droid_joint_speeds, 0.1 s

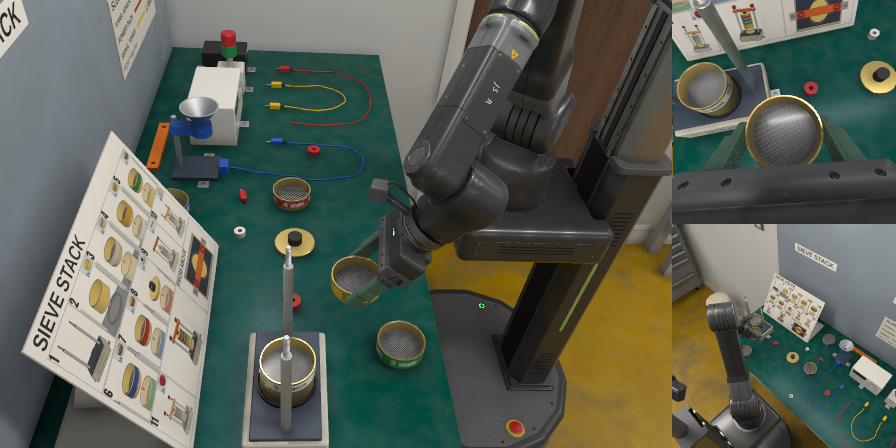R joints -53 32 98 130 -41 95, 395 326 959, 58 -7 -81, -11 -99 0, 78. Torso joints 476. Base. Camera 485 902 1602, -7 -73 -68, -100 3 6

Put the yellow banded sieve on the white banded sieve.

[-0.11, 0.31, -0.60, 0.26, -0.15, -0.50, 0.39, 0.000, 0.000, 0.000, 0.00]
